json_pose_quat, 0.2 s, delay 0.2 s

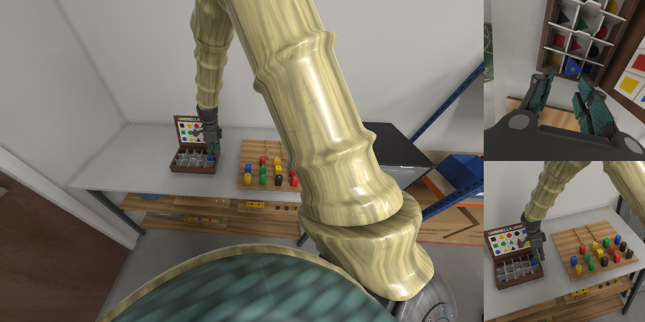R 738 -153 107, 0 -1 -100, 88 -47 0, 44. Base. Head -24 46. Camera 124 -33 662, 64 -28 -72, -41 -91 0
{"arm": {"position": [0.738, -0.153, 0.107], "rotation": [0.004, 0.858, 0.514, -0.001], "gripper": 0.044}, "base": [0.000, 0.000, 0.000], "head": [-0.418, 0.799]}

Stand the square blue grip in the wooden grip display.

{"arm": {"position": [0.673, -0.219, 0.111], "rotation": [0.003, 0.858, 0.514, -0.002]}}
